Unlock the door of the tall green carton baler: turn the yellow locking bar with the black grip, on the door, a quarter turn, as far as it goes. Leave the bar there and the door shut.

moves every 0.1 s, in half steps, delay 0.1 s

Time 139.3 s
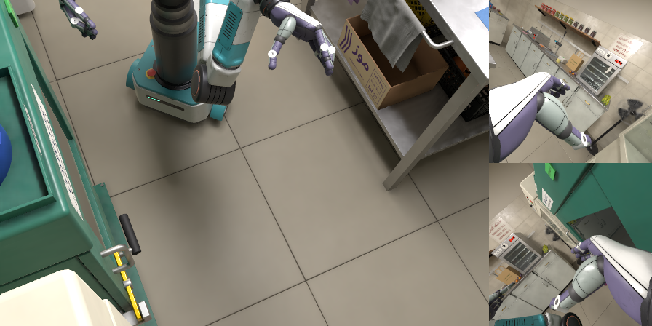C565 R441719438591517462461502408093t515490622i521603619m504605623r487605619l472601598e338750498 L542714404494525403401508508093t515510622i521397619m504395623r487394619l472399598e498782434

hold
L488510496500502496500
L472526489502506488500
L452544481504510478500
R500498502 L438556477503512472500e509594560
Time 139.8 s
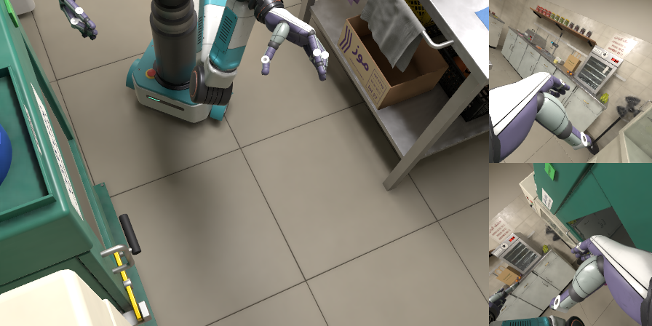C565 R441719438591517462461502408093t515490622i521603619m504605623r487605619l472601598e338750498 L537718402493527404402515511093t515510622i521397619m504395623r487394619l472398598e497786437

L429562475503514470500e529600573
L429564475505516468500e530590577
L429564475505516468500e536576579
L427564473503516470500e542564577
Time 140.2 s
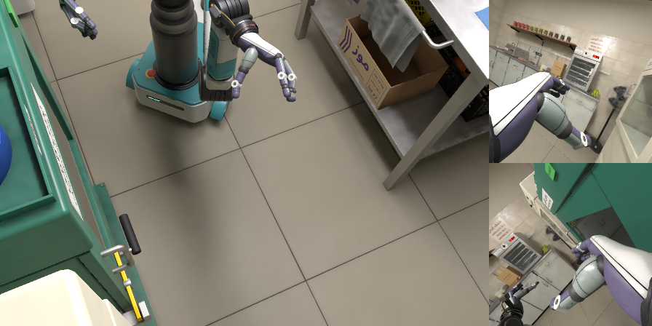C565 R440719438591517462461502408093t515490622i521603619m504605623r487605619l472601598e338750498 L520734395489533406411540524093t515510622i521397619m504395623r487394619l472398598e503811456

L427564473503516470500e531552571
L427562475505514468500e521542566
L427562475505514468500e517534558
L427562475503516470500e509528554
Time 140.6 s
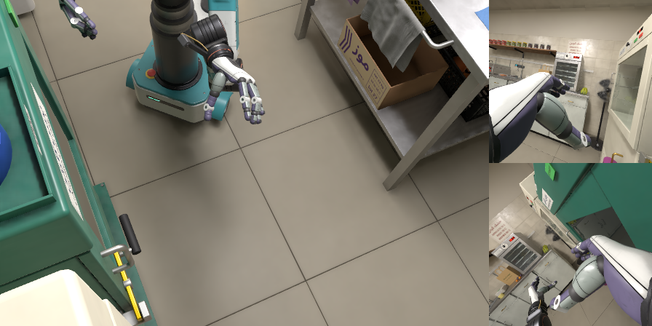C565 R441719438591517462461502408093t515490622i521603619m504605623r487605619l472601598e338750498 L505747390488539408424556533093t515510622i521397619m504395623r487394619l472398598e507819468

L427564475503516470500e501524548
L425562476505516468500
L425564476505516468500
L429564473503514470500
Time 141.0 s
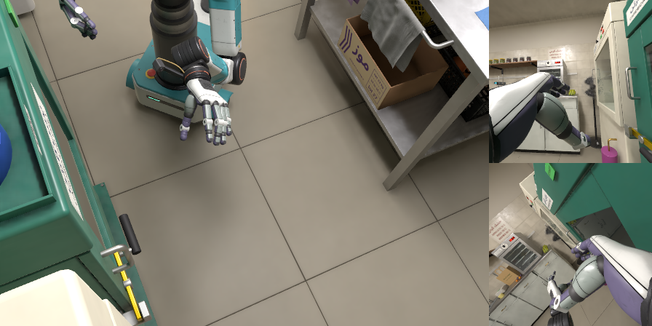C565 R441719438591517462461502408093t515490622i521603619m504605623r487605619l472601598e338750498 L486764384488546412448573545093t515510622i521397619m504395623r487394619l472398598e509825480

L429562473503514470500
L427562475505516468500
L429564473505516468500e514496494
L431564471505514470500e512494490
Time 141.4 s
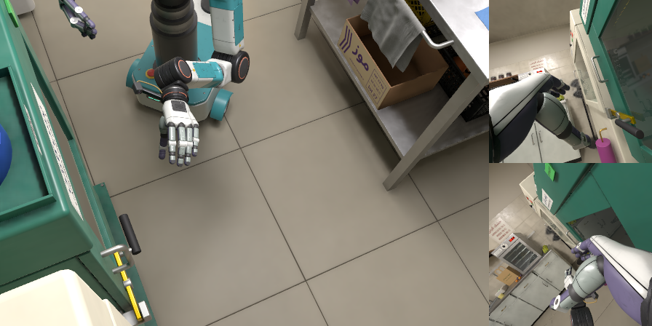C565 R441719438591517462461502408093t515490622i521603619m504605623r487605619l472601598e338750498 L470779378490551415472581552093t515510622i521397619m504395623r487394619l472398598e511825481

L433564469505514470500
L435566467503516470500
L445560469503514474500
L461546473504510478500
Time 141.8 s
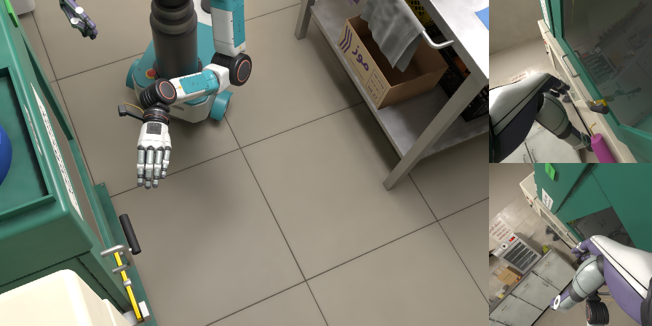C565 R441719438591517462461502408093t515490622i521603619m504605623r487605619l472601598e338750498 L456793371494556417497583556093t515510622i521397619m504395623r487394619l472398598e511824477

R498498502 L476528482502508486500
L492512492
hold
hold
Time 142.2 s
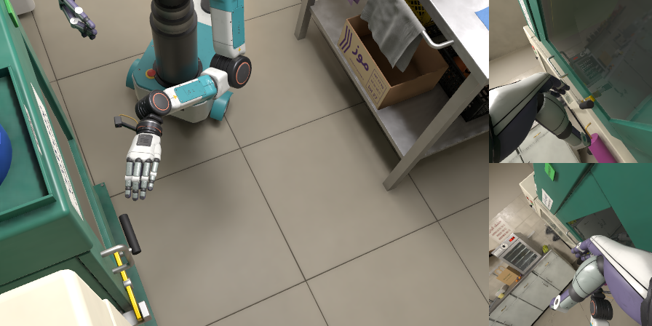C565 R440719438591517462461502408093t515490622i521603619m504605623r487605619l472601598e338750498 L453797368495557418504582557093t515510622i521397619m504395623r487394619l472398598e511823475

hold
hold
L500498502
L500496502
R502498502 L500496504
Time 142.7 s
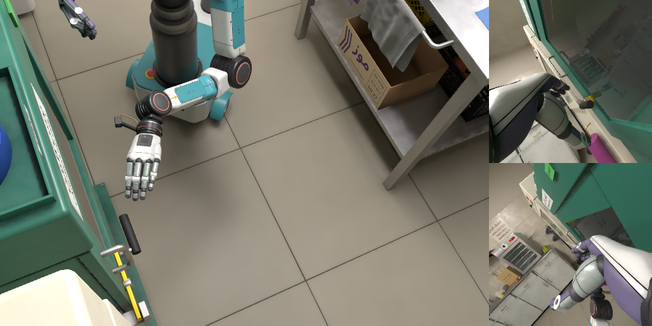C565 R440719438591517462461502408093t515490622i521603619m504605623r487605619l472601598e337750498 L453797368495557418504582557093t515510622i521397619m504395623r487394619l472398598e511823475

hold
R500500498 L500500500
R498500498 L498500498
L498500496
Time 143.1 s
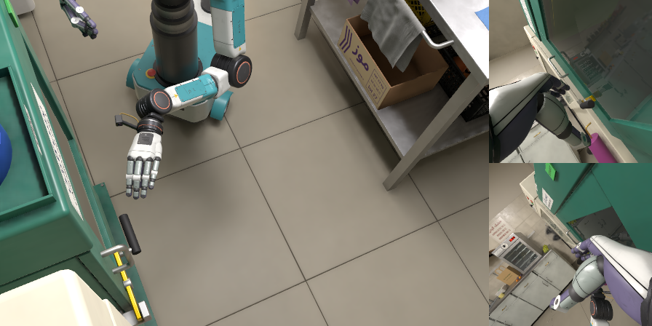C565 R441719438591517462461502408093t515490622i521603619m504605623r487605619l472601598e338750498 L453797369495557418504582557093t515510622i521397619m504395623r487394619l472398598e511823476

L494506486
L489512474
L487520464e484492478
L487526458
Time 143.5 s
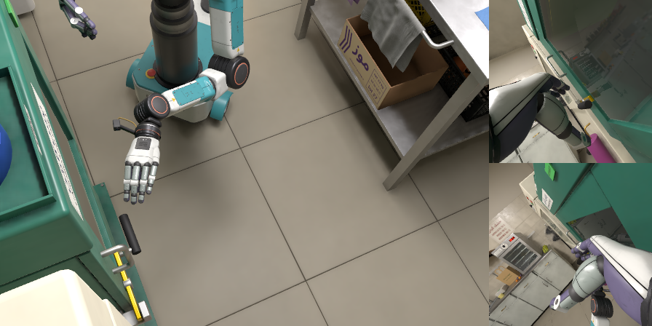C565 R440719438591517462461502408093t515490622i521603619m504605623r487605619l472601598e338750498 L452799365495557418504582557093t515510622i521397619m504395623r487394619l472398598e509822474

L485534458
L485536464502500500500
L492534478
L498530488
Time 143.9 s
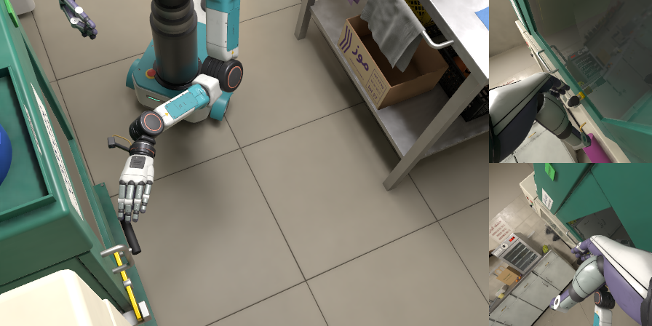C565 R441719438591517462461502408093t515490622i521603619m504605623r487605619l472601598e338750498 L448807355495558419504582558093t515510622i521397619m504395623r487394619l472398598e503821470

L500536498
L500542500502500500500
L502554496504500500500e506502502
L506560490504500500500m500504501e518494492
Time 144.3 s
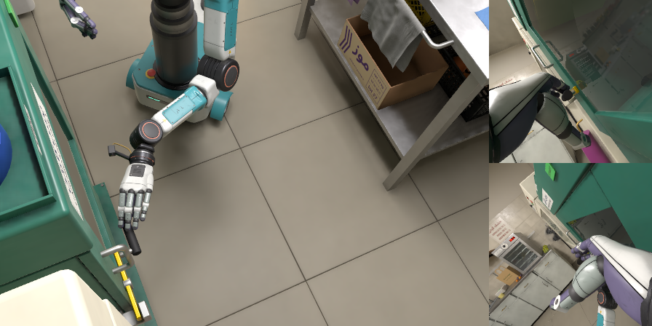C565 R441719438591517462461502408093t515490622i521603619m504605623r487605619l472601598e338750498 L448814355495558419504581558093t515510622i521397619m504392622r487394619l472398598e501822472

L510562482504500500500e510494490
L512556478504500500500m500504501e496494490
L513552472504500500500m500504501
L515548466504500500500
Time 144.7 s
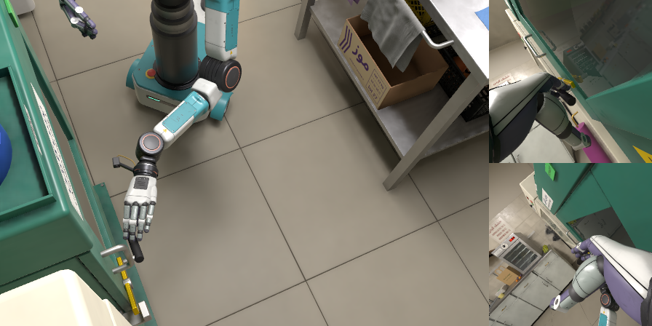C565 R441719438591517462461502408093t515490622i521603619m504605623r487605619l472601598e338750498 L450828350495560420504580560093t515510622i521397619m504393622r487394619l472398598e502821470

L519544462506500500500m499504501
L519538458
L521532456504500500500
L523526454506500500500
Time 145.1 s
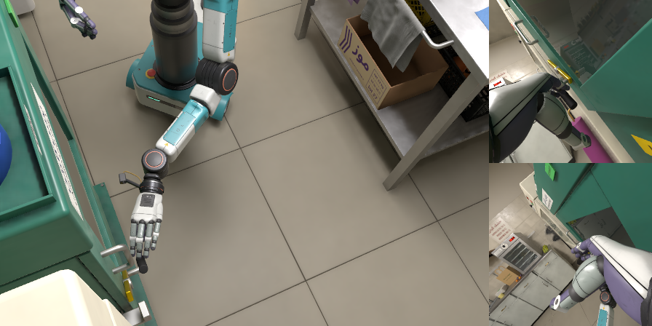C565 R441719438591517462461502408093t515490622i521603619m504605623r487605619l472601598e338750498 L454837343495562421505579561093t515510622i521397619m505394623r487394619l472398598e500818465

L525520449
L525514449504500500500
L521508456
L515502468
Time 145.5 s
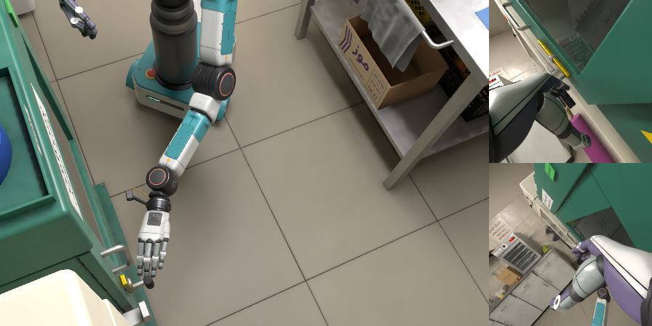C565 R441719438591517462461502408093t515490622i521603619m504605623r487605619l472601598e338750498 L459842333495564423505577563093t515510622i521397619m505397623r487394619l472398598e498811456

L510500480502498502500m497496500
Lm496493499
Lm496489499r501496499
Lm496487499
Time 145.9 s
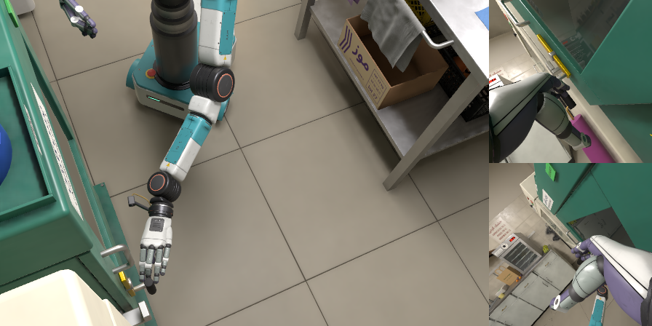C565 R441719439591517462461502408093t515490622i521603619m504605623r487605619l472601598e338750498 L460841330495562422505578562093t515510622i521397619m507405624r486397620l472398598e497808453

L508504492m495486499r502496498
L508504510m495484498r502495498
L509502534m494483498r502495498
L513496560m493487497r500500499
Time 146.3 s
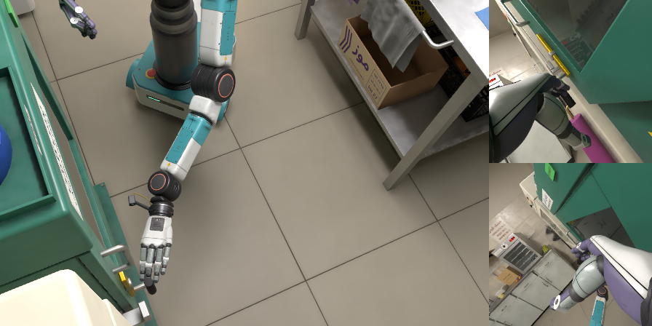C565 R440719438591517462461502408093t515490622i521603619m504605623r487605619l472601598e338750498 L460842331495563423505577563093t515510622i521397619m507398624r488393619l472398598e498810455

R500498502 L514498580m499501500r499502501
L524498582m502507501r499503501e557544573
L532498575
L529498561m502504501
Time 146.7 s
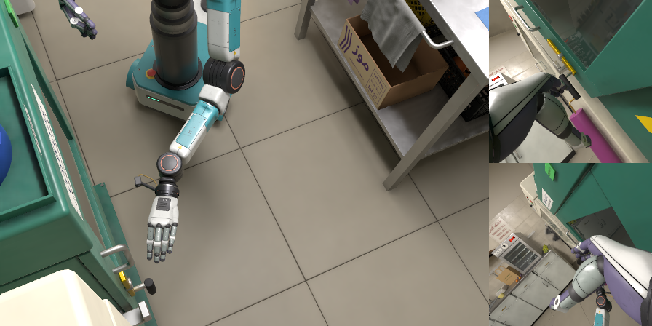C565 R440719438591517462461502408093t515490622i521603619m504605623r487605619l472601598e338750498 L465842349495564424504577564093t515510622i521397619m503392622r487394619l472398598e511822473

L523498544
L512500522
hold
hold
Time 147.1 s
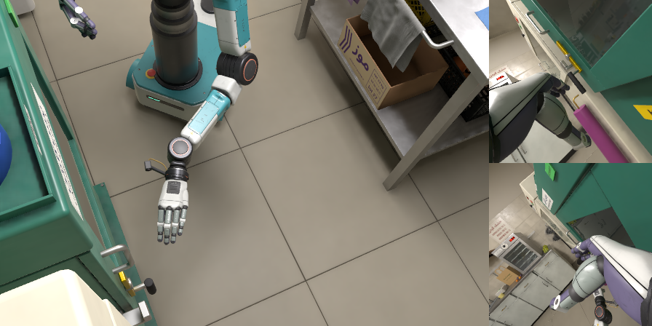C565 R440719438591517462461502408093t515490622i521603619m504605623r487605619l472601598e338750498 L469842357495564424504577564093t515510622i521397619m504395623r487394619l472398598e516824479

L500498500
hold
hold
hold
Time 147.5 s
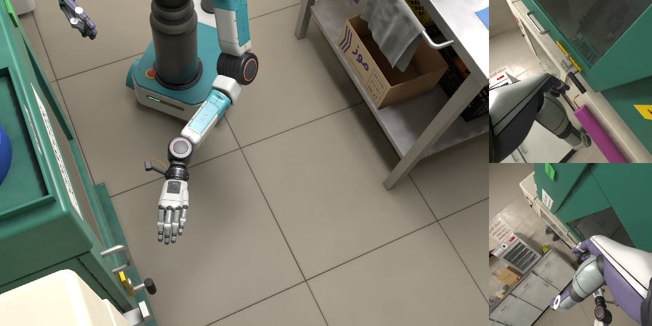C565 R440719438591517462461502408093t515490622i521603619m504605623r487605619l472601598e338750498 L469842357495564424504577564093t515510622i521397619m504395623r487394619l472398598e516824479

hold
hold
hold
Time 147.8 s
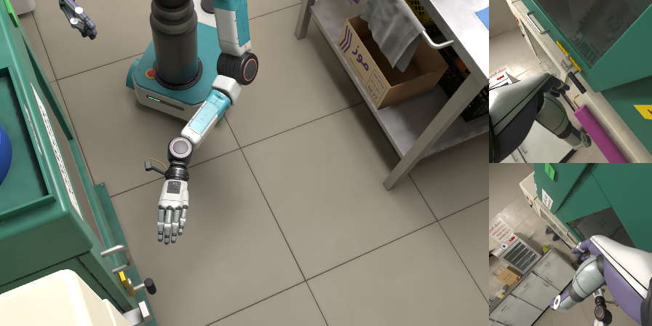C565 R440719438591517462461502408093t515490622i521603619m504605623r487605619l472601598e338750498 L469842357495564424504577564093t515510622i521397619m504395623r487394619l472398598e516824479

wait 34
L500500500
L502498500
L504498500
hold
hold
hold
L496498502
hold
hold
hold
hold
L500500500
hold
hold
R502498502 L502498502
hold
hold
R498500498 L498498498
L496498498
hold
hold
hold
L504498502
hold
hold
hold
hold
hold
hold
hold
hold
hold
hold
hold
hold
hold
hold
R500498502 L500498500
L500500500
L502500500
hold
hold
hold
L500498502
L498498502
hold
hold
hold
L500498500
hold
hold
hold
hold
hold
hold
hold
hold
hold
R500500500 L500500500
hold
hold
L498498500
hold
hold
L504500502
hold
L502498500
R500498500
hold
hold
hold
hold
hold
hold
hold
hold
hold
hold
hold
hold
hold
hold
hold
hold
hold
hold
hold
hold
L500500500
R500500500 L502500500
hold
hold
hold
hold
hold
hold
hold
hold
hold
hold
hold
hold
hold
hold
L498498502
done
